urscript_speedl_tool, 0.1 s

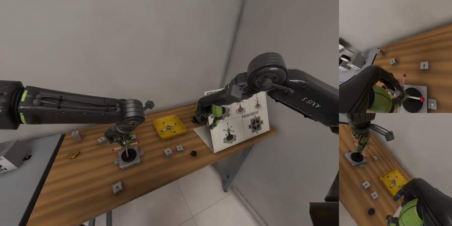R 131 264 330, 0 100 0, -68 0 74, 20, tips 15 22 124, 15 72 126, 6 43 74, -10 40 66, -21 39 59. L -189 378 337, 0 100 0, 86 0 -51, 9, tips 15 -35 124, 23 -60 125, 6 -58 124, -10 -41 57, -22 -41 52. Base. Camera 1343, 0 56 83, 100 0 0

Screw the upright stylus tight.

speedl(in_tool([0.000, 0.000, 0.000, 0.00, 0.00, 0.00]), a=5) # right
rq_move(201) # right
set_thumb([0.000, 0.000, 0.000]) # right
set_index([0.000, 0.000, 0.000]) # right
set_middle([0.000, 0.000, 0.000]) # right
set_ring([0.000, 0.000, 0.000]) # right
set_little([0.000, 0.000, 0.000]) # right
speedl(in_tool([-0.001, 0.003, 0.002, -0.01, 0.04, 2.03]), a=5) # left
rq_move(255) # left
set_thumb([-0.003, 0.012, 0.001]) # left
set_index([0.000, 0.000, 0.000]) # left
set_middle([0.000, 0.000, 0.000]) # left
set_ring([0.000, 0.000, 0.000]) # left
set_little([0.000, 0.000, 0.000]) # left
set_base([0.000, 0.000, 0.00])
